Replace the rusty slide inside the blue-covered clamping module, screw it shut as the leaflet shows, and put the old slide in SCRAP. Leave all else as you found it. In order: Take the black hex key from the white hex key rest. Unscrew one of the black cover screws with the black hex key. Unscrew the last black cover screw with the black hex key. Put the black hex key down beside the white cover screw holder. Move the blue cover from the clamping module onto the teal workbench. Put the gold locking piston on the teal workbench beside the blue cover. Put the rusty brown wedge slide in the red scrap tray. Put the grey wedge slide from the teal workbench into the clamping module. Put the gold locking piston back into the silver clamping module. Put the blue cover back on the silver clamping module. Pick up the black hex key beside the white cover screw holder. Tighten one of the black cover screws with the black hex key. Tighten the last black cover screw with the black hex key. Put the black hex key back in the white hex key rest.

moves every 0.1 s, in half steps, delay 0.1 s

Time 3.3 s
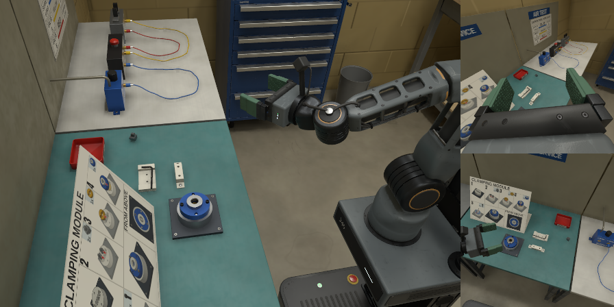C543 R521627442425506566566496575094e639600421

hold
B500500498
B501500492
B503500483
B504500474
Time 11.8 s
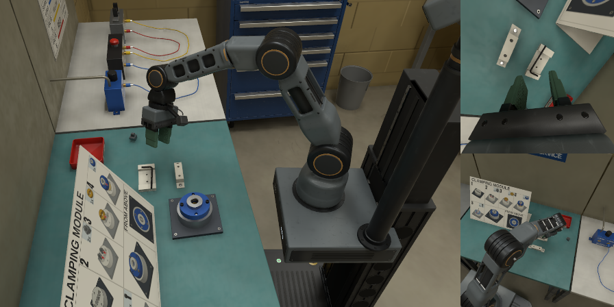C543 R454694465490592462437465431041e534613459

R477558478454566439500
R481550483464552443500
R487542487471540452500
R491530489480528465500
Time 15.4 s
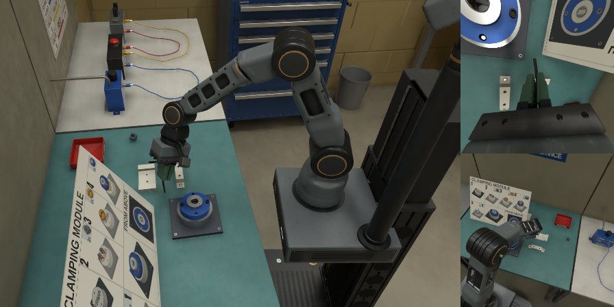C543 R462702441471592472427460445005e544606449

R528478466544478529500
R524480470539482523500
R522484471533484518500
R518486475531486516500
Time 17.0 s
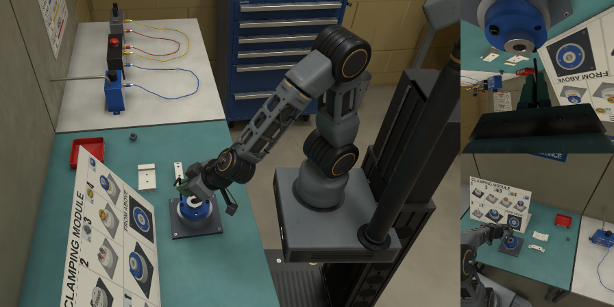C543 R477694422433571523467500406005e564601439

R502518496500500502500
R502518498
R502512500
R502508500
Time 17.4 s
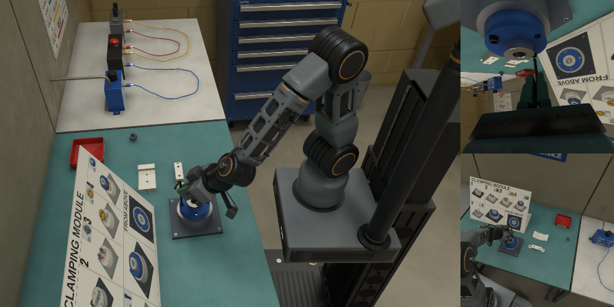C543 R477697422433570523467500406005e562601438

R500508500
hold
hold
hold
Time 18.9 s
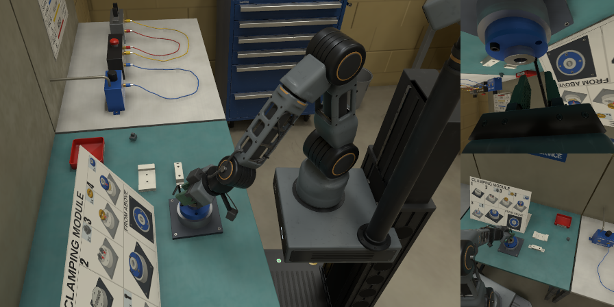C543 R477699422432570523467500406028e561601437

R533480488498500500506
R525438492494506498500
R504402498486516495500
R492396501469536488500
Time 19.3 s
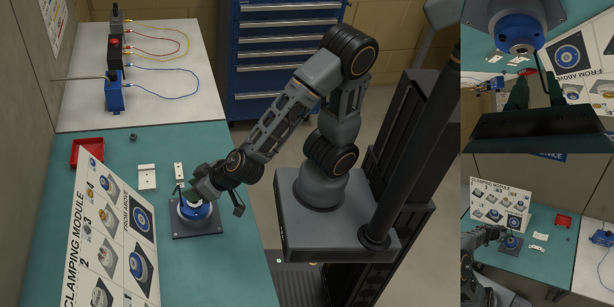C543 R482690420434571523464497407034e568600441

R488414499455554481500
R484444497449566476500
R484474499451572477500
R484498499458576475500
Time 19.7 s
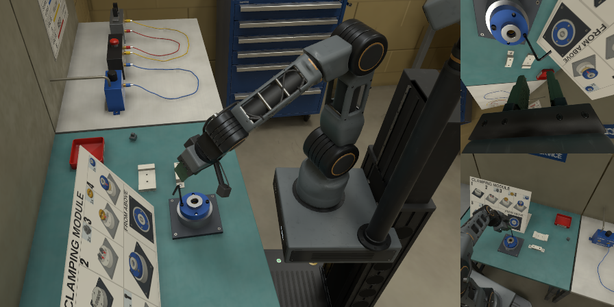C543 R480674420454586520429478433034e574599444

R484510499464580473500
R486520499470582472500
R488526501478580472500
R490528501486570477500
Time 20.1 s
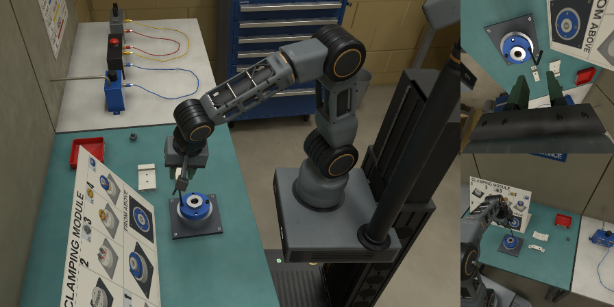C543 R477676420483598515402485490034e562601440

R490526499491556481500
R494522500495540486500
R496516500497526490500
R498510500498514496500
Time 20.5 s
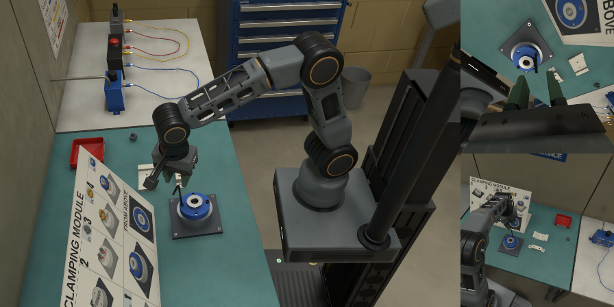C543 R475682420502599511404499529034e551604438

R500504502500506498500
hold
R500502500
hold
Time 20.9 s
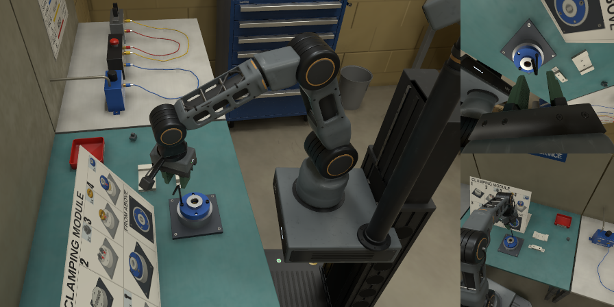C543 R475683420504599511406500533034e549605437

R500500500
R500502500500500500486
R502516500
R504534500500502502500
R504548502
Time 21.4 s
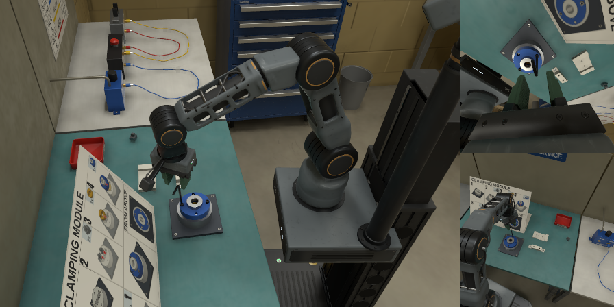C543 R475684420504599511406500533034e548605437

R502550506
R502536506
R502520502
hold
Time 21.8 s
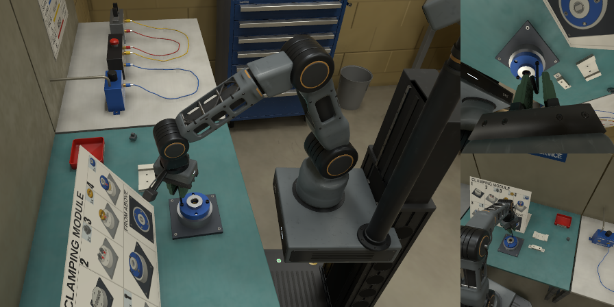C543 R475694421503599511406500534020e546606437

R500502500
R498500500500500500480
hold
R500500500
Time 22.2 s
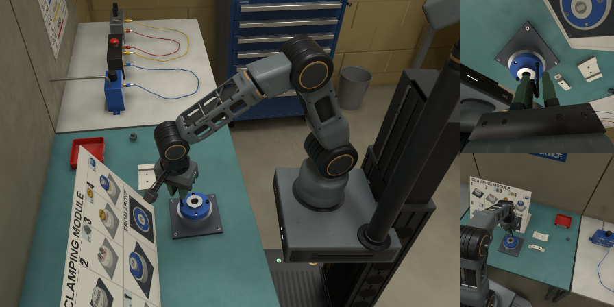C543 R475695420503599511406499534020e545606436

hold
hold
hold
hold
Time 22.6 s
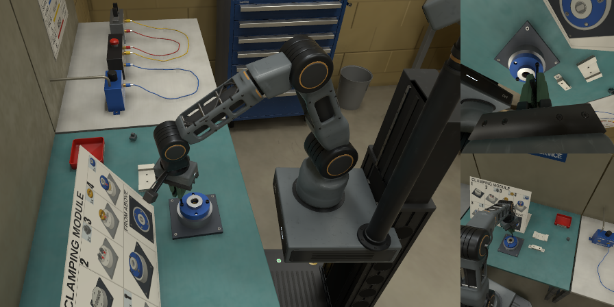C543 R475695421503599511406499534005e545606436

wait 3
R502500506488500505500
R503502512478492506500
R503502510482454503500
R502502504494412500500
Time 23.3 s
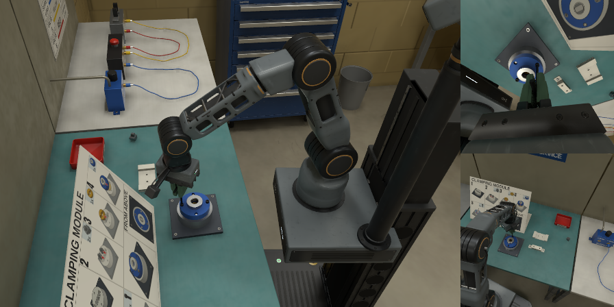C543 R476695422500600502405499532005e547605439

R500502500502390500500
R500502500502386500500
R500502500500386500500
R500502500500384500500
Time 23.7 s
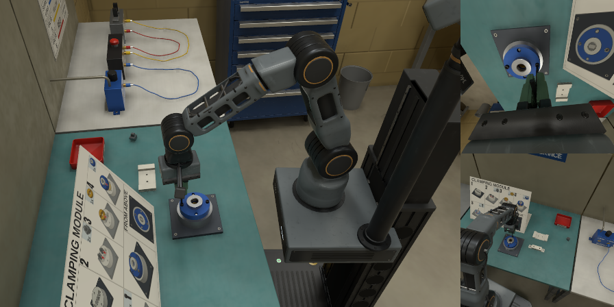C543 R476695422499600500408499461005e548605439

R500502500500386500500
R500502500500384498500
R500502500500384498500
R500502500500386500500
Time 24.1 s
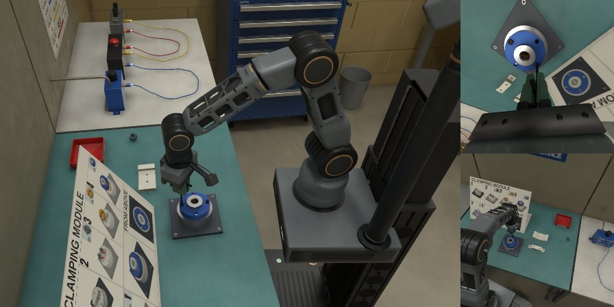C543 R476695422499600500469500405005e548605439

R500502500500386500500
R500502500500386500500
R500502500500386500500
R500502500500386500500
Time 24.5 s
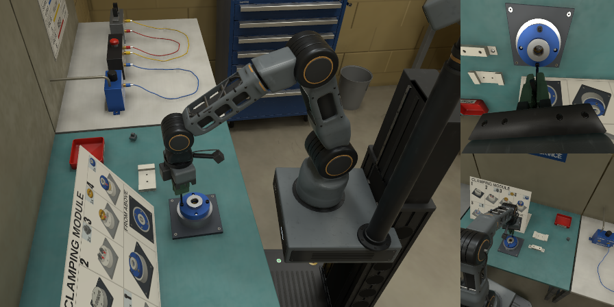C543 R476695422499600500551500414005e548605439

R500502500500386500500
R500502500500386498500
R500502500500386498500
R500502500500386500500
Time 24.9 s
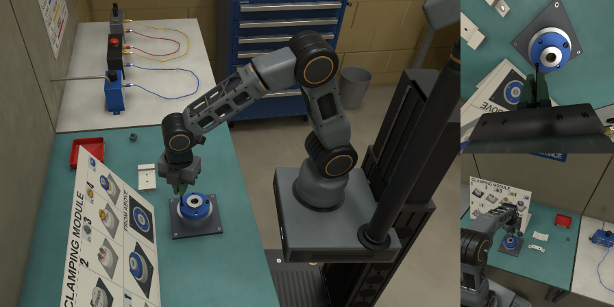C543 R476695422499600500598501481005e548605439

R500502500500386500500
R500502500500386500500
R500502500500386500500
R500502500500386500500
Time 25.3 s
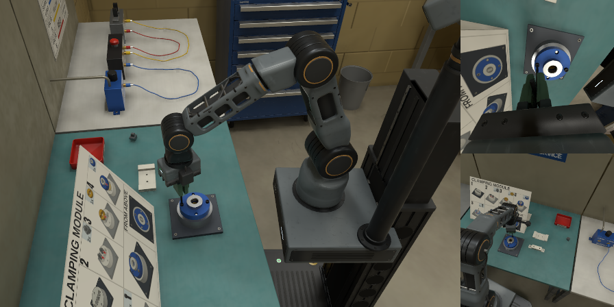C543 R476694422499600500579501562005e548605439

R500502500500386498500
R500500500500392498500
R500494500500432500500
R500488500500484500500
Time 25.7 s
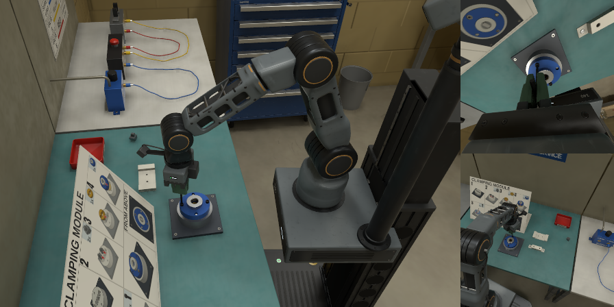C543 R476694422499600500508500600005e548605439

R500486500500546500500
R500494500500594500500
R500498500500614500500
R500500500500620500500
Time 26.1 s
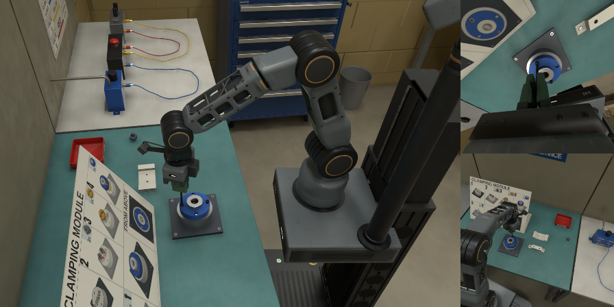C543 R476693422499600500532500595005e549605439

R500500500500620500500
R500500500500618500500
R500500500502618500500
R500500500502620500500
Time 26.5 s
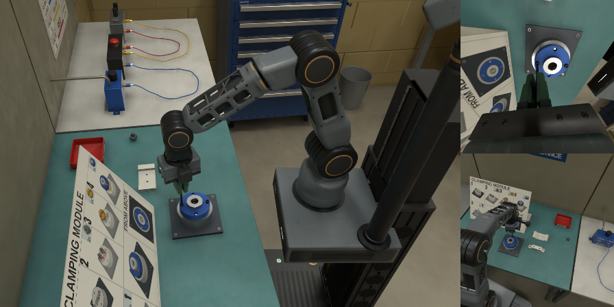C543 R476693422499600500593501536005e549604439

R500500500500620500500
R500500500500620500500
R500500502500620500500
R500500500500620500500
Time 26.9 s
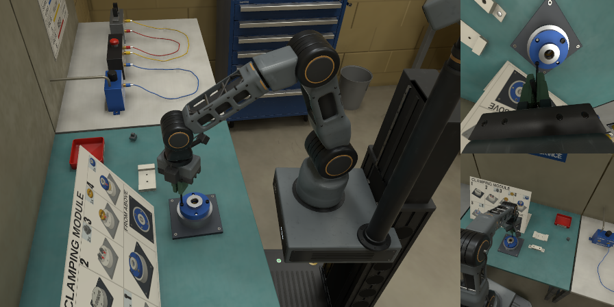C543 R476693422499600500587500451005e549605439

R500500500500620500500
R500500500502620500500
R500500500502618500500
R500500500500620502500
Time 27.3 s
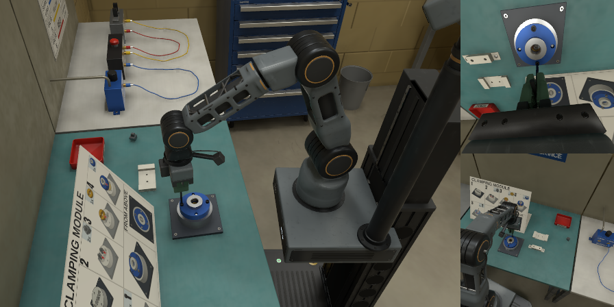C543 R476693422500600500517500401005e549605439

R500498500500620502500
R500498500500620500500
R500500500500620500500
R500500500500620500500
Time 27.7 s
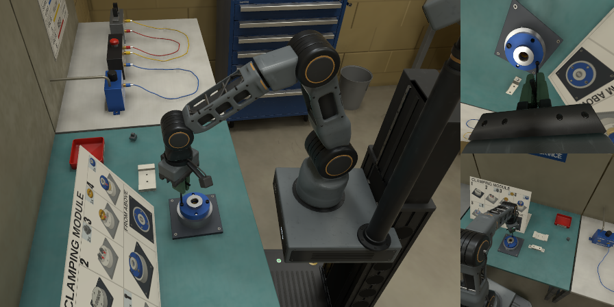C543 R476692422499600500434500425005e549604439

R500500500500620500500
R500500500500618500500
R500500500500620500500
R500500500500612500500
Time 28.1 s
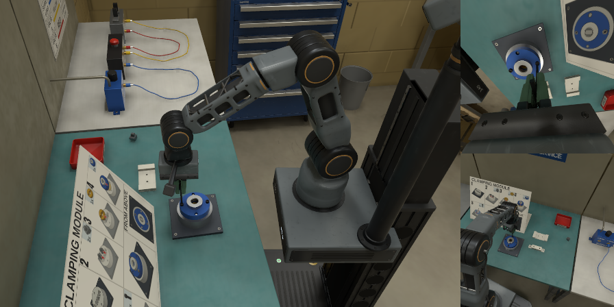C543 R476693422500600500400500503005e549605439

R500508500502570500500
R500514500502526500500
R500512500
hold
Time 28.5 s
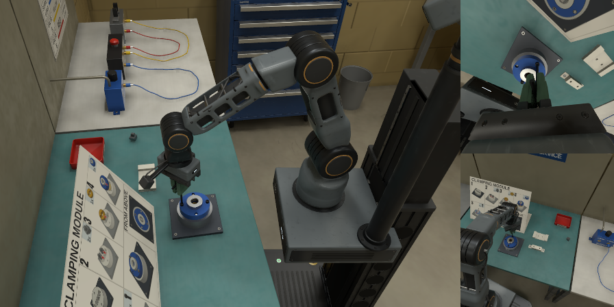C543 R476694422500600500416500554005e548605439

hold
R500502500500450500500
R500502500500400500500
R500502500500380500500
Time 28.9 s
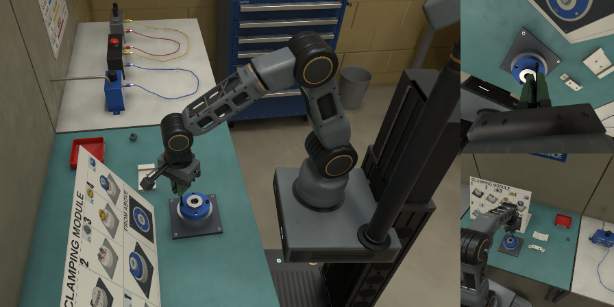C543 R476694422499600500410499543005e548605439

R500502500500380500500
R500502500500378500500
R500502500500378498500
R500502500500380498500
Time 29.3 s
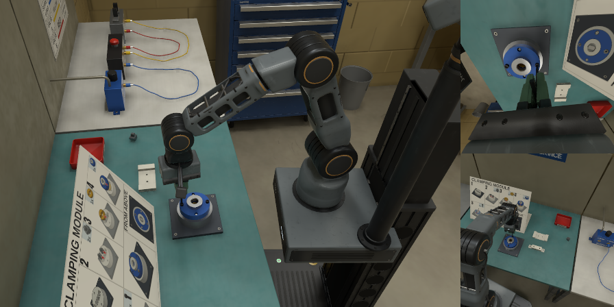C543 R476694422499600500409499458005e548605439

R500502502500380500500
R500502502500380500500
R500502500500378500500
R500502500500378498500
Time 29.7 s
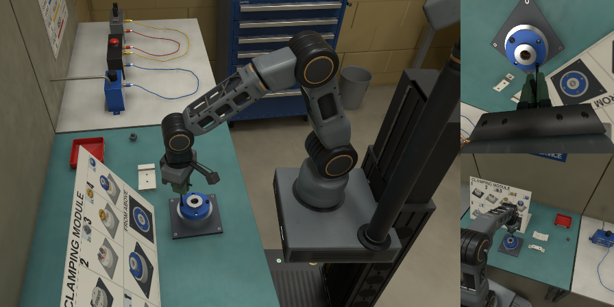C543 R476694422499600500475500403005e549605439

R500502500500380500500
R500502500500382500500
R500502500500380500500
R498502500500380500500
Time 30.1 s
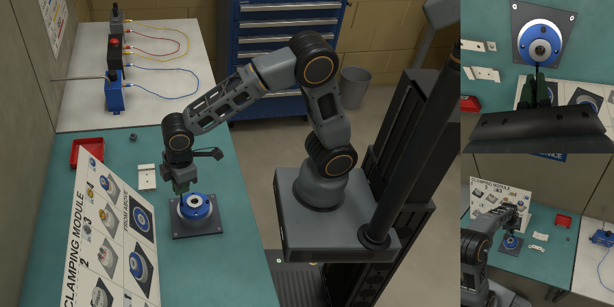C543 R476694422499600500559501420005e549605439

R498502500500380500500
R500502500500380500500
R500502500500380500500
R500502500500380500500
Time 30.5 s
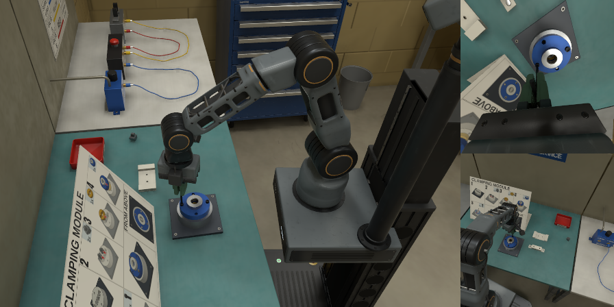C543 R476694422499600500600501495005e548605439

R500502500500382500500
R500502500500382500500
R500502500500380498500
R500502500500380498500
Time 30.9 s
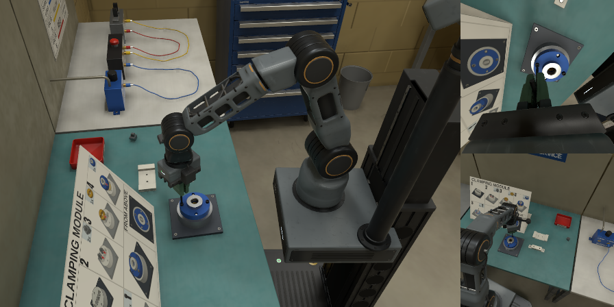C543 R476694422499600500567501574005e549605439

R500500500500388500500
R500494500500430500500
R500486500500482500500
R500486500500546500500
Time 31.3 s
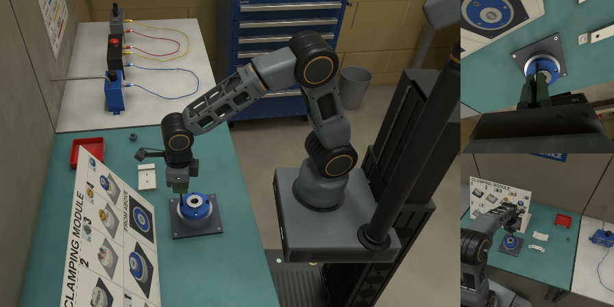C543 R476694422499600500499500600005e549605439

R500494500500594500500
R498500500500616500500
R500500500500618500500
R500500500500618500500
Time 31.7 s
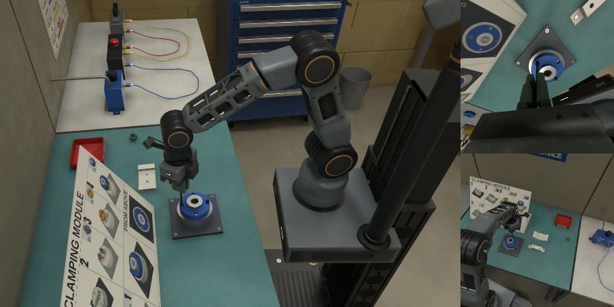C543 R476692422499600500552500585005e549605439

R500500500500620500500
R500500500502620500500
R502500502502618500500
R500500500500618500500
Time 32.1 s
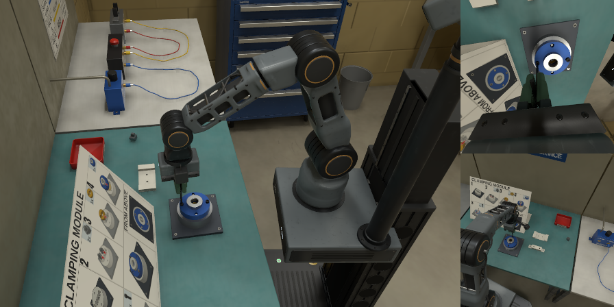C543 R476692422499600500599501514005e549605439

R500500500500618500500
R500500500500620500500
R500500500500620500500
R500500500500618500500
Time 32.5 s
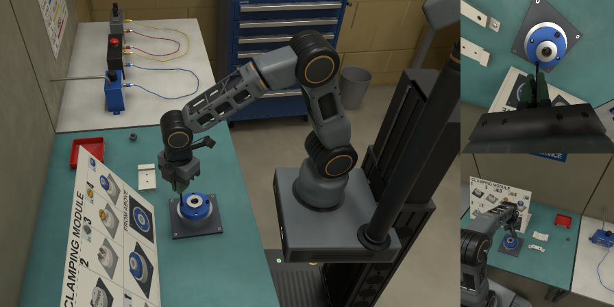C543 R476692422500600500574500432005e549605439

R500500500502618500500
R500500500502618500500
R500500500500620502500
R500500500500620502500
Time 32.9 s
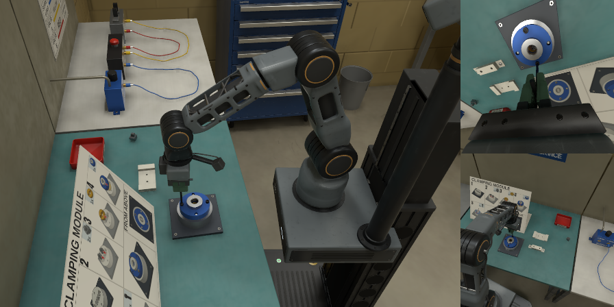C543 R476692422500600500495500400005e549605439

R500498500500620500500
R500498500500620500500
R500500500500620500500
R500500500500620500500
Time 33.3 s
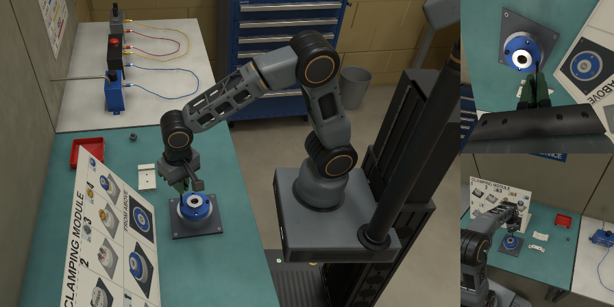C543 R476692422499600500420500441005e549604439

R500500500500618500500
R500500500500620500500
R500502500500612500500
R500508500502570500500
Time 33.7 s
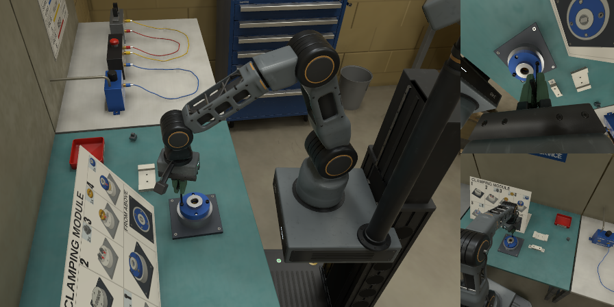C543 R476692422500600500403500525005e549605439

R500514500502524500500
R500510500
R500504500500500500500
hold
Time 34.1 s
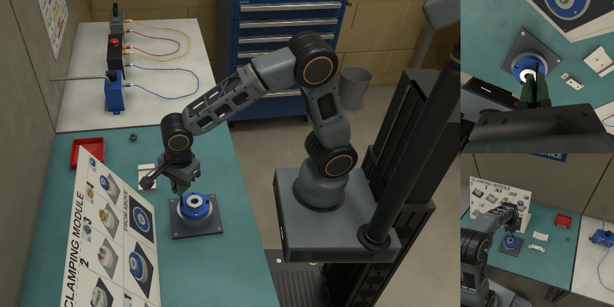C543 R476694422499600500415499553005e548605439

hold
R500502500500452500500
R500502500500402500500
R500502500500382500500
R500502500500380500500
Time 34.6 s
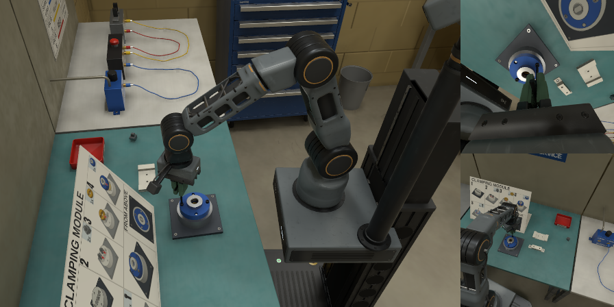C543 R476694422499600500402499522005e548605439

R500502500498378500500
R500502502500380498500
R500502500500382498500
R500502500500380500500
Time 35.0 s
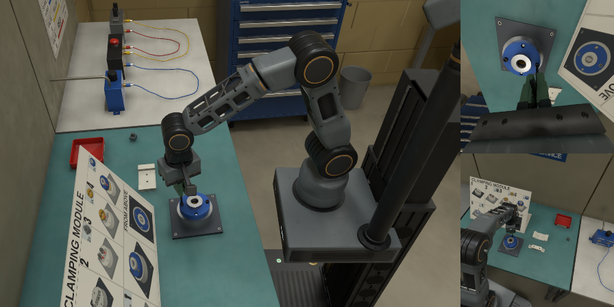C543 R476694422499600500421499438005e548605439

R500502500500380500500
R500502500500378500500
R500502500500378500500
R500502500500380500500
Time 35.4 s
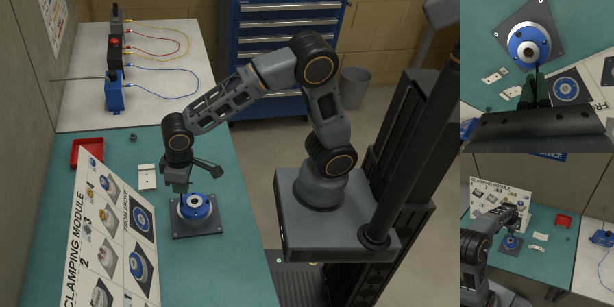C543 R476694422499600500498500400005e549605439

R498502500500382500500
R498502500500380498500
R498502500500380500500
R500502500500380500500
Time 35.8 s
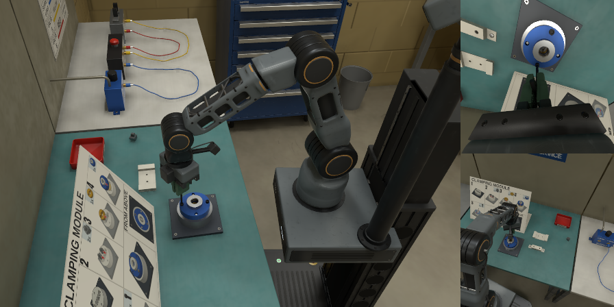C543 R476694422500600500576500435005e548605439

R500502500500380500500
R500502500500380500500
R500502500498380500500
R500502500498380500500
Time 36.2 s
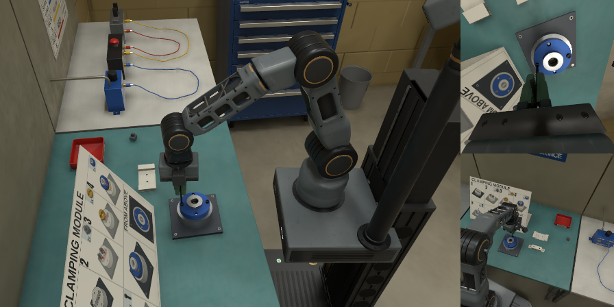C543 R476694422499600500598501518005e549605439

R500502500500382500500
R500502500500380500500
R500502500500380500500
R500500500500388500500
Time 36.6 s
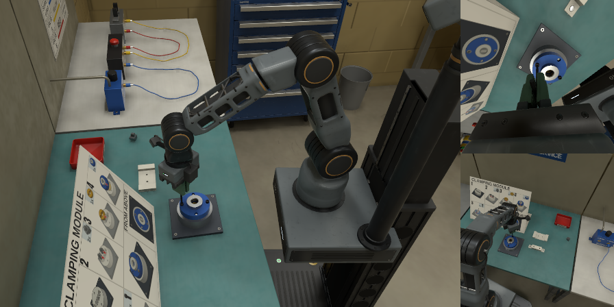C543 R476694422499600500549501587005e549605439

R500494500500430500500
R500486500500482500500
R500486500500544500500
R498494500500594500500
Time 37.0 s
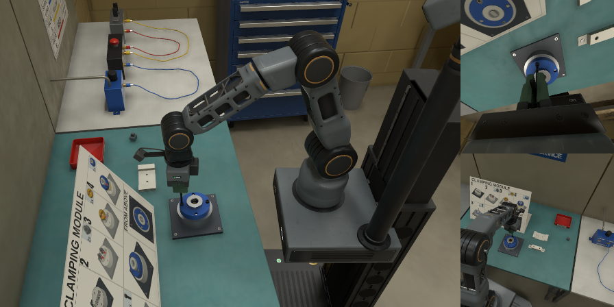C543 R476693422499600500499500600005e549604439

R498500500500616500500
R500500500500620500500
R502500500500618500500
R500500500500620500500
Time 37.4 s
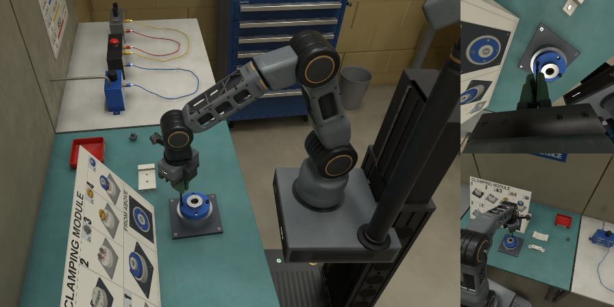C543 R476692422499600500569501572005e549604439

R500500500500618500500
R500500500500618500500
R500500500500618500500
R500500500502620500500
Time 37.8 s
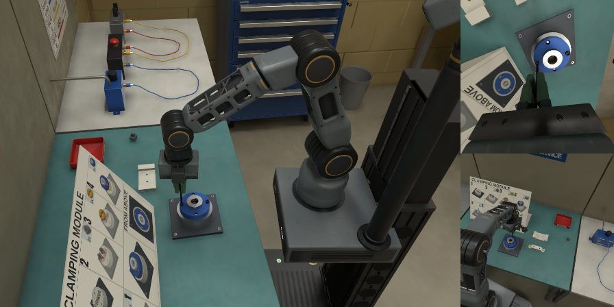C543 R476692422499600500600501493005e549604439

R500500500500620500500
R500500500500620500500
R500500502500618500500
R500500500500618500500
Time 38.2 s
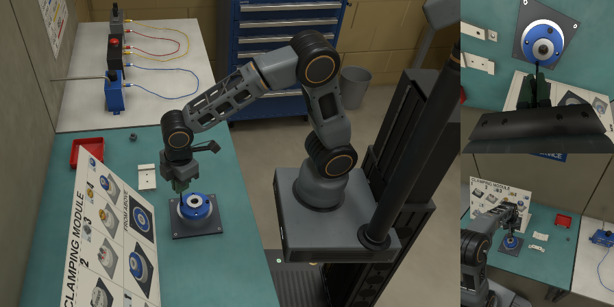C543 R476692422499600500557500418005e549604439

R500500500500620500500
R500498500500620500500
R500500500500618500500
R500500500500620500500
